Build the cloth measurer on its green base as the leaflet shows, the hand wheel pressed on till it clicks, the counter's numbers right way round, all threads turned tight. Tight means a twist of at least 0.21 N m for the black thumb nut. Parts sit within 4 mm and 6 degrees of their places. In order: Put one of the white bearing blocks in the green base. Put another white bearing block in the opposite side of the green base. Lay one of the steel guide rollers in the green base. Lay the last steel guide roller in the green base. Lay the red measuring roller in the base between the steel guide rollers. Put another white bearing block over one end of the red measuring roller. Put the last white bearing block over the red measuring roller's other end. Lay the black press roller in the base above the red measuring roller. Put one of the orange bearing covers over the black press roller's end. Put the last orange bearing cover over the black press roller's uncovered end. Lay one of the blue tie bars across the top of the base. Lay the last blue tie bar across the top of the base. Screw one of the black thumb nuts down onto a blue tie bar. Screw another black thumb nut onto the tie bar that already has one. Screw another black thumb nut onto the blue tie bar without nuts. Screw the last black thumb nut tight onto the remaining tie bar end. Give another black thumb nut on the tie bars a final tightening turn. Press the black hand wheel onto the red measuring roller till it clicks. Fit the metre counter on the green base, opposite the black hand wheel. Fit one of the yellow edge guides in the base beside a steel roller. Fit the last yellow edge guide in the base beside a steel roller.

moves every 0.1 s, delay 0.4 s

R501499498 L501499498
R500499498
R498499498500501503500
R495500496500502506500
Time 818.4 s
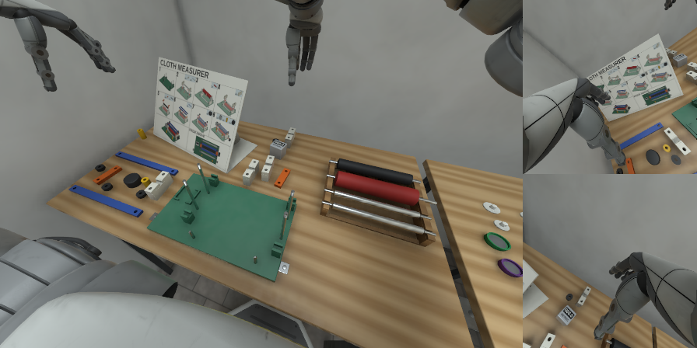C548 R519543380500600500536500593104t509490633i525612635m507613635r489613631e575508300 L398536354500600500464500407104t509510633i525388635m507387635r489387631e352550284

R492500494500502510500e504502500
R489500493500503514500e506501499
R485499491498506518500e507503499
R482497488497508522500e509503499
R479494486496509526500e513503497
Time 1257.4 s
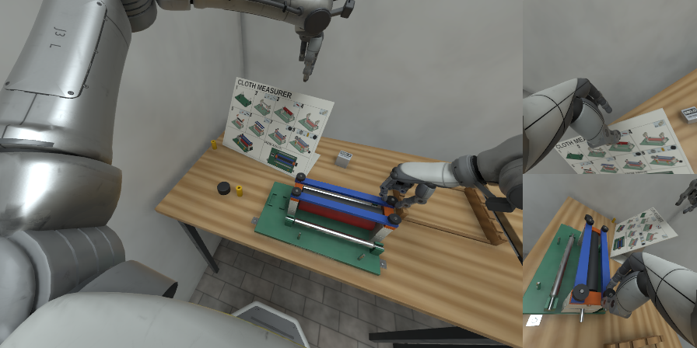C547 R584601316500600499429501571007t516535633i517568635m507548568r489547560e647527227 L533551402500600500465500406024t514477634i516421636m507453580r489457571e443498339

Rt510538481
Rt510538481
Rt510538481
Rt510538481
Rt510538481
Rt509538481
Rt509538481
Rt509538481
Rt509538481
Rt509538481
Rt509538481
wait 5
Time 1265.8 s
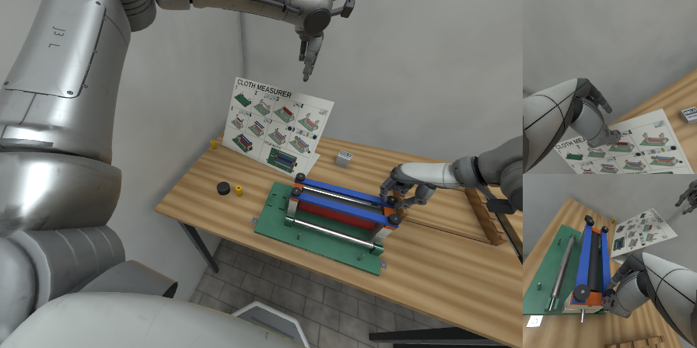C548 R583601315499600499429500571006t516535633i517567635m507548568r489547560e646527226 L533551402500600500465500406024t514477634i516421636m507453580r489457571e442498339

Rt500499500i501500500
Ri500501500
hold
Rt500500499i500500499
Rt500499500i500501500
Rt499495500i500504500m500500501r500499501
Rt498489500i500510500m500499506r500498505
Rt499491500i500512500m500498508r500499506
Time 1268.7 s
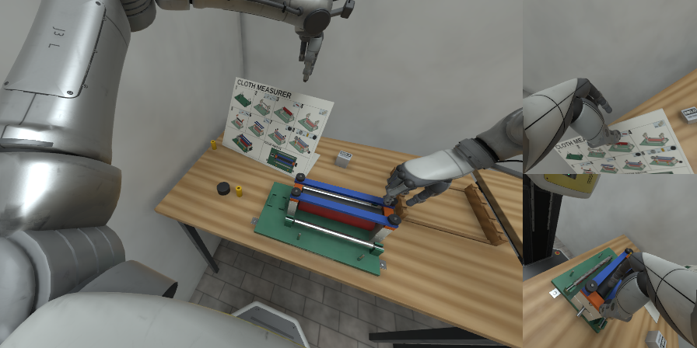C548 R582595310500600500400500501024t514523634i516579635m507547580r489543571e644529236 L533551402500600500465500406024t514477634i516421636m507453580r489457571e442498339

R497499494499482499500e495502517
R497499495499482499500e494500518
R496499495500482500500
R496499494500482500500
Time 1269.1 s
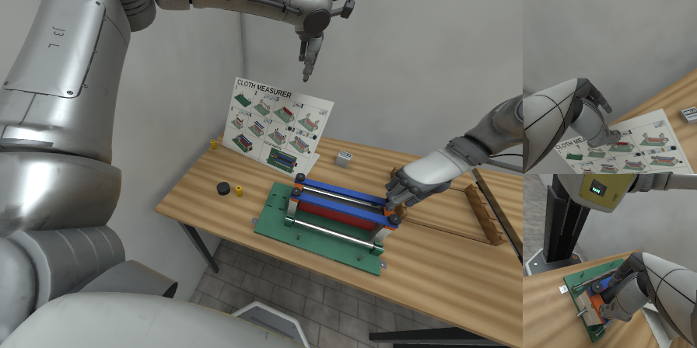C548 R581595307500600500403500474024t514523634i516579635m507547580r489543571e644531241 L533551402500600500465500406024t514477634i516421636m507453580r489457571e442498338

R497499494500482500500
R497499494500482499500
R497499494500483499500
R497499495500482500500
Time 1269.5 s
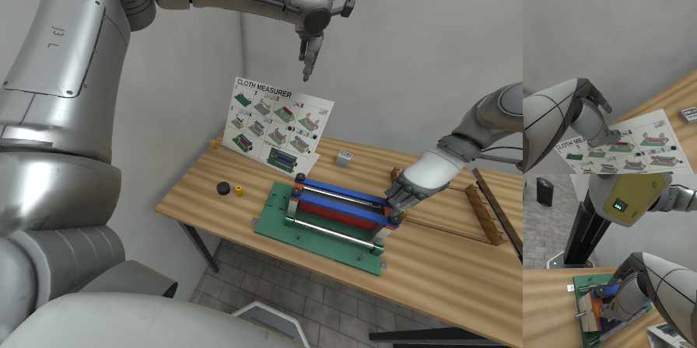C548 R580594305500600500414500449024t514523634i516579635m507547580r489543571e642531247 L533551402500600500465500406024t514477634i516421636m507453580r489457571e442498338

R498502495499484500500
R498506496499488499500e495503512
R498511497500492499500e496504510
R498516498
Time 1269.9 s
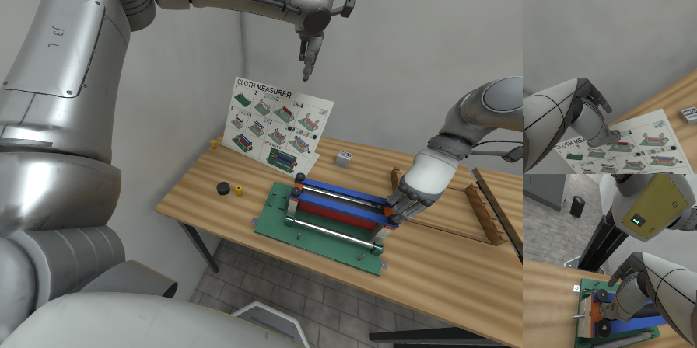C548 R579594303500600501431501427024t514523634i516579635m507547580r489543571e640532252 L533551402500600500465500406024t514477634i516421636m507453580r489457571e442498338

R499513498
R499506499
R499500499
hold
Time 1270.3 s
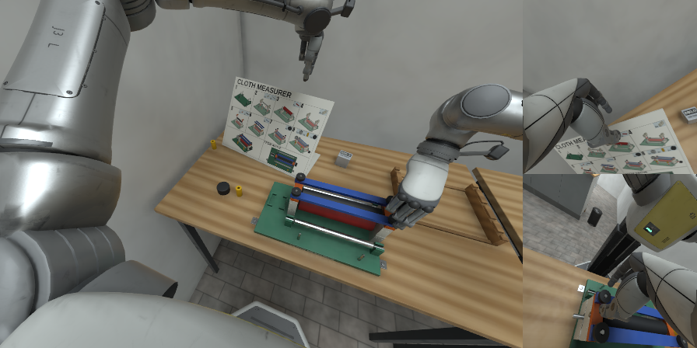C548 R579599302501600500441501419024t514523634i516579635m507547580r489543571e639535255 L533551402500600500465500406024t514477634i516421636m507453580r489457571e442498338

hold
hold
R499499500500499501500
R500498501t501504500i500496500
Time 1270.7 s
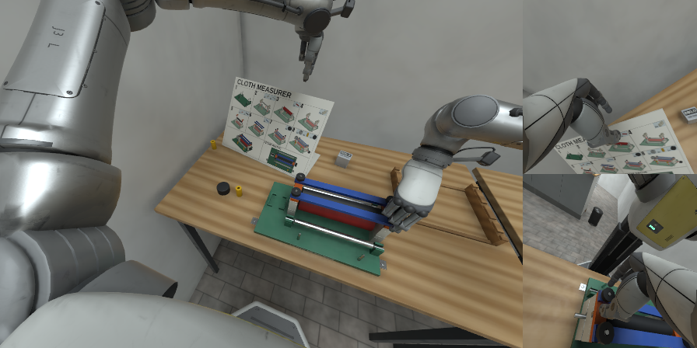C548 R579601302501600500441501419024t514523634i516579635m507547580r489543571e639535255 L533551402500600500465500406024t514477634i516421636m507453580r489457571e442498338

Rt501505500i500495500
R499499499t501505500i500495500
Rt501504500i500495500
Rt501504500i500495500
Rt501504500i500495500
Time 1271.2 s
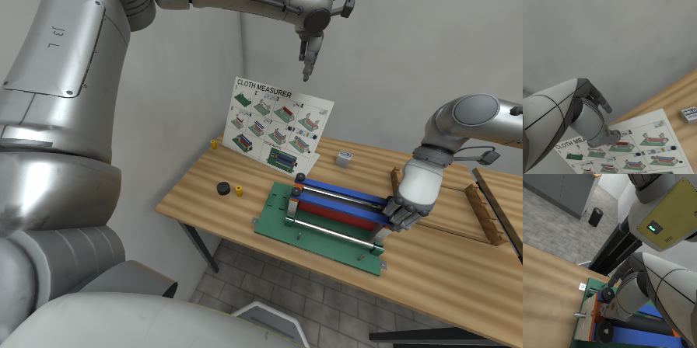C548 R579601302500600500442500419019t514526634i517576636m507547580r489543571e639536255 L533551402500600500465500406024t514477634i516421636m507453580r489457571e442498338

Rt501504500i500497500
Rt500501500i499500500
Rt501516495i502482494m500500499r500500499
Rt503531488i505467486m500500497r500500497
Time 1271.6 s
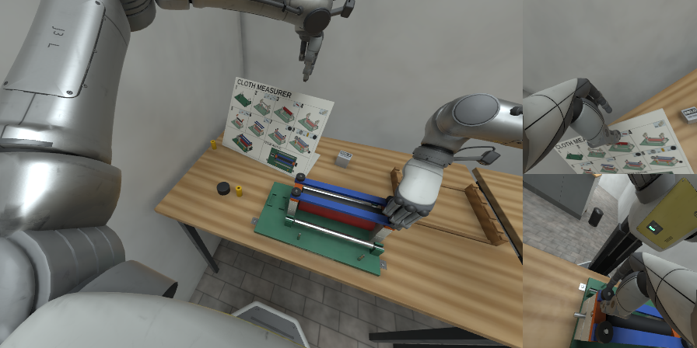C548 R579601302500600500442500419012t515530634i517571636m507547580r489543571e639536255 L533551402500600500465500406024t514477634i516421636m507453580r489457571e442498338

Rt505540480i509458478m500500496
Rt505539481r500500497
R500499499500505500500t505539481m500500497r500500497
R499499499500512500500t505539481m500500497r500500497
R499499499500516500500t505539481m500500497r500500497
R499499499500517500500t505539481m500500497r500501497
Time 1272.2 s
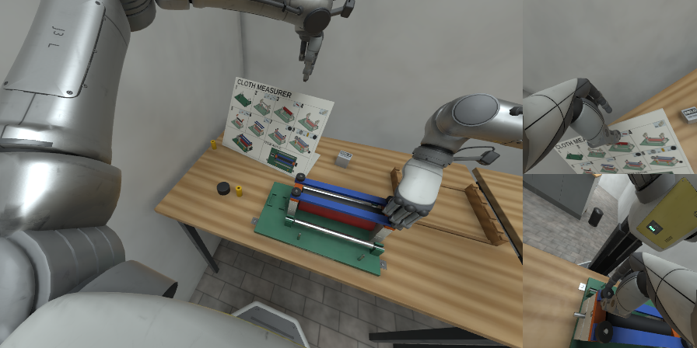C548 R579601302500600500442500419008t516534634i518569635m507547576r489543568e639536255 L533551402500600500465500406024t514477634i516421636m507453580r489457571e442498338

R499499499500513500500t505540481m500500497r500501497
Rt505540481m500500497r500501497
Rt505540481m500501497r500501498
Rt505540481
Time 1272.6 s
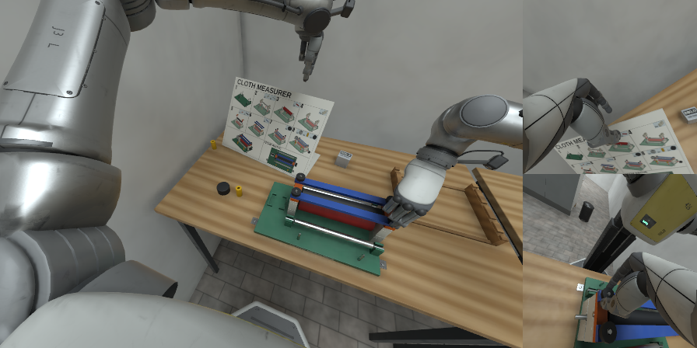C548 R579601302500600500429500430008t516533634i517569635m507547573r489544564e641535251 L533551402500600500465500406024t514477634i516421636m507453580r489457571e442498338

R499499499500502500500t505540481r500502499
R499499499500507500500t505540481m500501499
R499499499501515500500t505540481e503495490
R500499499501520500500t505540480
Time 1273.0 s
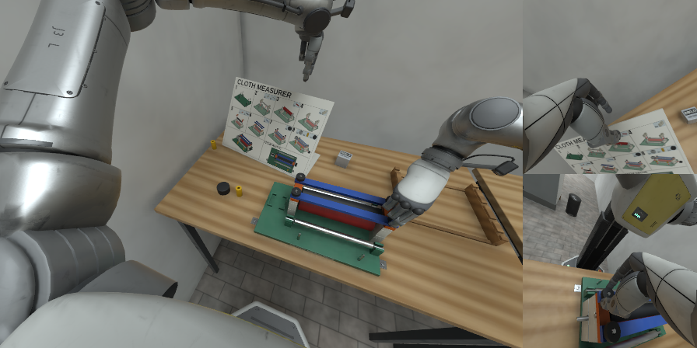C548 R579601302500600500424500435009t516533634i517569635m507548569r489545561e641535250 L533551402500600500465500406024t514477634i516421636m507453580r489457571e442498338

R500499499500522500500t505540480
R499499500500517500500t505540481
Rt505541480i507460479
R499499501t505540480
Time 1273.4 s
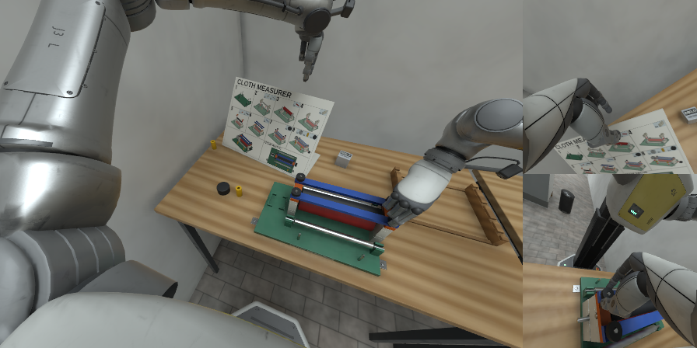C548 R579601302500600500416500447009t516533634i517569635m507549568r489547560e643533245 L533551402500600500465500406024t514477634i516421636m507453580r489457571e442498338

Rt504539481
R498499501500500500500t504538482
Rt504538482
Rt504538482
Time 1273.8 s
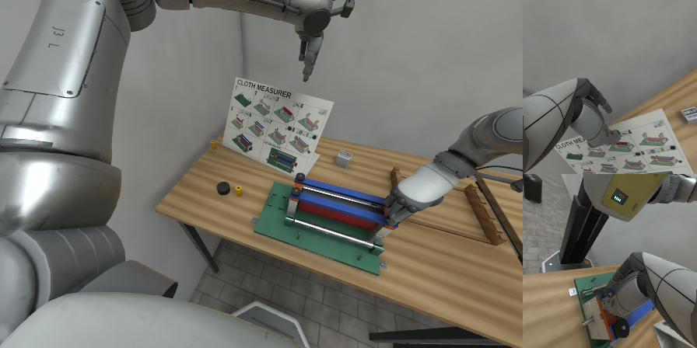C547 R579601302500600500407500463008t516534633i517568635m507549568r489547560e644533242 L533551402500600500465500406024t514477634i516421636m507453580r489457571e442498339

Rt504538482
R498499501t504538482
Rt502522492i503476491
Rt500502500i500498500
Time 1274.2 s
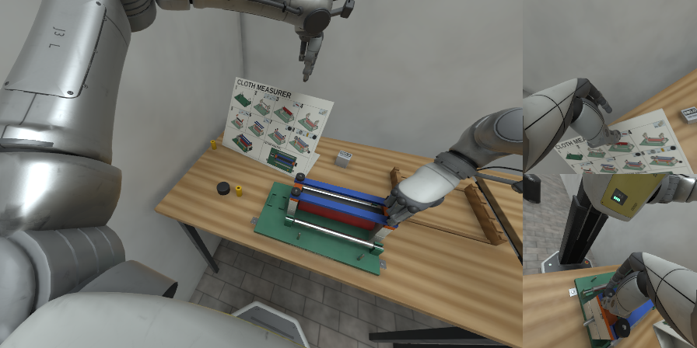C548 R579601301500600499407500463008t516534633i517568635m507549568r489547560e644533242 L533551402500600500465500406024t514477634i516421636m507453580r489457571e442498339

Rt500499500i500501500
hold
Rt500500499i500500499
hold
Rt500497500i501503500
Rt498491500i500508500m500499505r500498505
Rt498489500i499511500m500498508r500497507
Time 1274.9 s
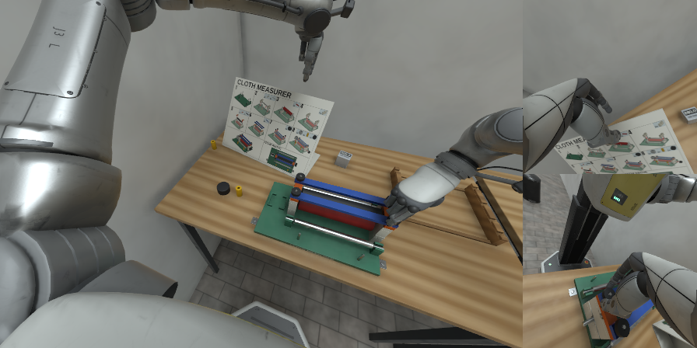C548 R579601302500600499407500463012t516532633i517571635m507549567r489547560e644533241 L533551402500600500465500406024t514477634i516421636m507453580r489457571e442498339

Rt499493500i499506500m500499509r500497507
Rt500498500i499500500m499500506r500499506
Rm499500504
Rt500501501i500498500m500500503
Rm500500502r500500501
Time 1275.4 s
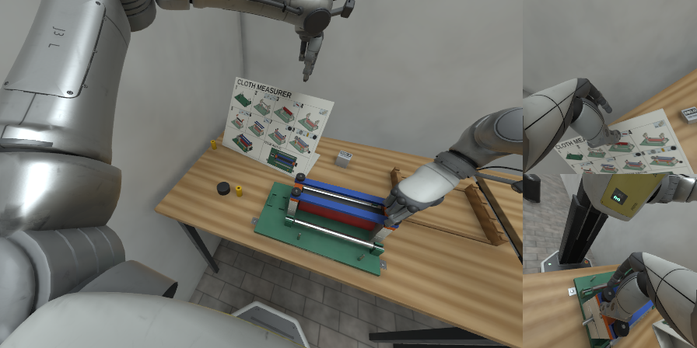C548 R579601302500600500407500463025t514522633i517581635m507547574r489544566e644533241 L533551402500600500465500406024t514477634i516421636m507453580r489457571e442498338

R498494500
R496482502500501500500
R487478508
R473487517500499500500
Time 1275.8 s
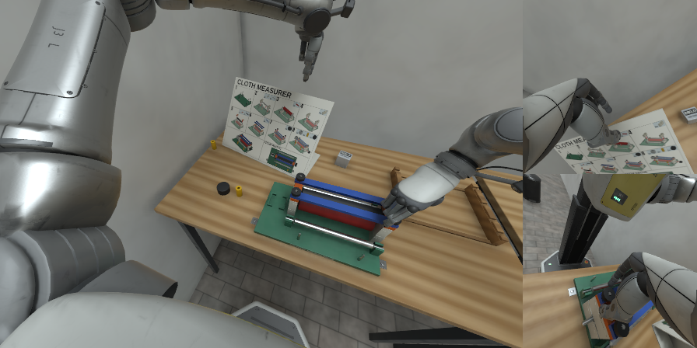C548 R579601302500600500407500463025t514522634i516579635m507547580r489544571e644533241 L533551402500600500465500406024t514477634i516421636m507453580r489457571e442498338

R461496525e484502542
R456499528e480503546
R455499529501499500500e477504546
R455499527e475505544
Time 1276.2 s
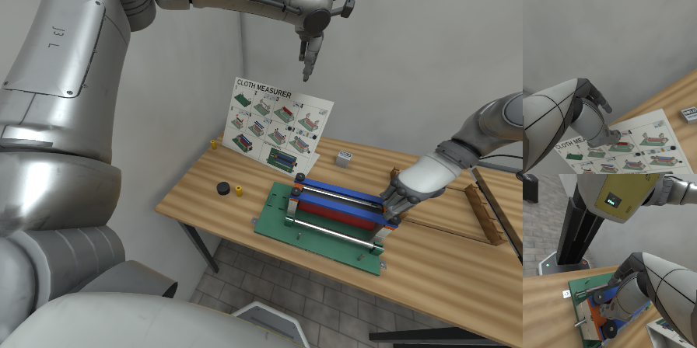C547 R573594306500600500407500463024t514523634i516579635m507547580r489543571e642532247 L533551402500600500465500406024t514477634i516421636m507453580r489457571e442498339

R455499527501499500500e472506543
R455499528e469506542
R455499528501499500500e466504540
R456500528e464505538
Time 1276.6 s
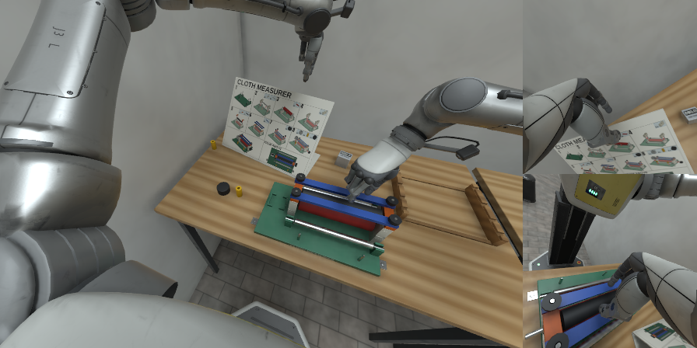C548 R555594318500600499408500462024t514523634i516579635m507547580r489543571e632532266 L533551402500600500465500406024t514477634i516421636m507453580r489457571e442498338

R460501525501499501500e466504532
R467504520
R478509513
R490515505
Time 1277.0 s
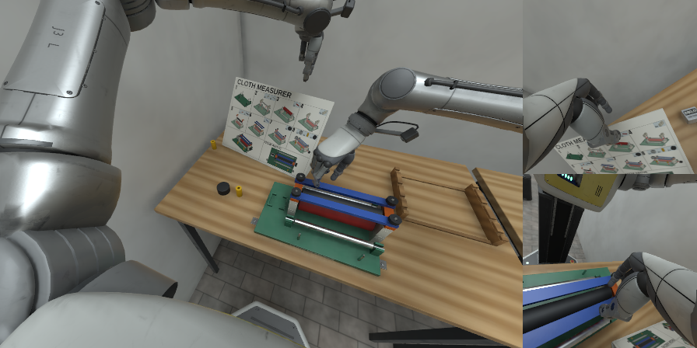C548 R536594331501600499408500460024t514523634i516579635m507547580r489544571e618534284 L533551402500600500465500406024t514477634i516421636m507453580r489457571e442498338

R498516500
R501509498
hold
hold
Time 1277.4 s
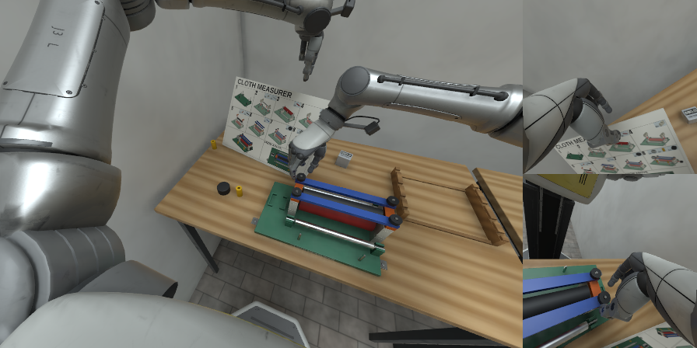C548 R526598337500600499409500460024t514523634i516579635m507547580r489544571e609536291 L533551402500600500465500406024t514477634i516421636m507453580r489457571e442498338

hold
R501499500500499500500
Rt501502500i500499500
R501499500t501506500i500496500
hold
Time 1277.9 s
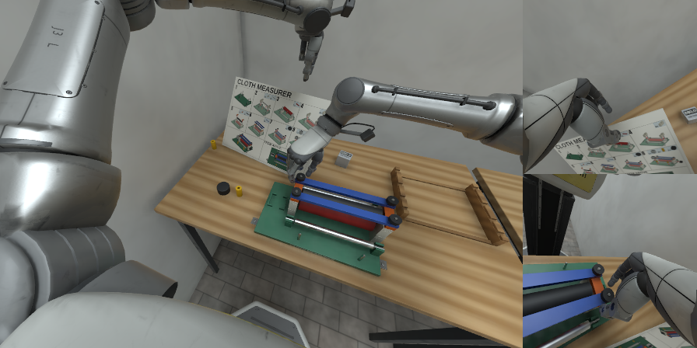C548 R526601337500600500409500460024t514523634i516579635m507547580r489544571e609538291 L533551402500600500465500406024t514477634i516421636m507453580r489457571e442498338

Rt501505500i500496500
Rt501505500i500496500
Ri500496500
Rt501504500i500496500
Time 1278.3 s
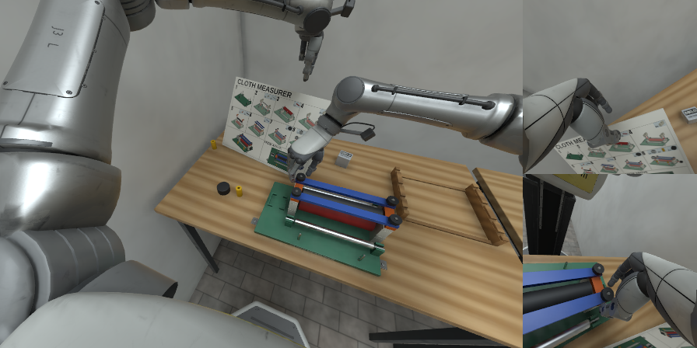C548 R526601338500600500409500459020t515526634i517577635m507547580r489544571e609538291 L533551402500600500465500406024t514477634i516421636m507453580r489457571e442498338

Rt501504500i500496500
Rt500499500i500495500
Rt501515496i501486496m500500499r500500499
Rt503531487i504471488m500500497r500500497
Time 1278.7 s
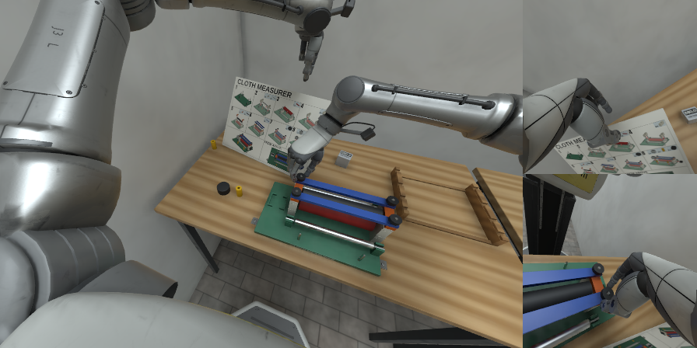C548 R526601338500600500409500459012t515532635i517572635m507547580r489544571e609538292 L533551402500600500465500406024t514477634i516421636m507453580r489457571e442498338

Rt505542479i507461480m500500496
R500499499501501500500t505541480r500500497
R500499498501507500500t505541480i508461480m500500497r500500497
R500499498500513500500t505541480m500500497r500500497
R500499498500516500500t505541480m500500497r500500497e508492493
R500499498500516500500t505541479m500500497r500501497
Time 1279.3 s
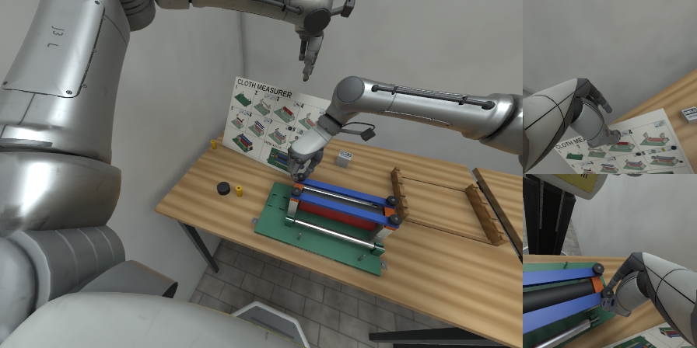C548 R526601338500600500409500459008t516534634i516569635m507547577r489544568e609538291 L533551402500600500465500406024t514477634i516421636m507453580r489457571e442498338

R500499498500511500500t505542479m500500497r500501497
Rt505541479m500500497
Rt505541479m500500497r500501498
Rt505541479m500501498
